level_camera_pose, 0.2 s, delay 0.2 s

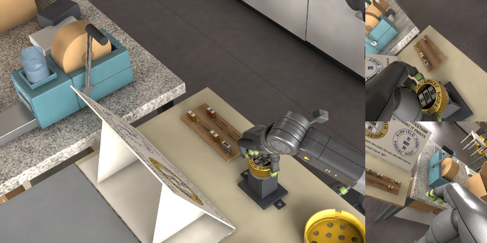R 122 872 1361, 0 100 0, -93 0 -36, 96, tips 15 -12 123, 21 106 124, 4 106 125, -13 107 122, -28 104 102. L 94 1098 936, 0 100 -1, 52 0 -85, 43, tips 15 -7 124, 15 -85 125, 7 -45 63, -10 -42 56, -22 -42 51. Base. Camera 1207, -6 71 70, 100 9 0
R531718590500600500407500464096t500500500i500500500m500500500r500500500l500500500 L523774484500600499552500415043t500500500i500500500m500500500r500500500l500500500 B500500500

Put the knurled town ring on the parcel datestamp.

L523775484500600499506499400028t501480498i502519498m500501501l501500500
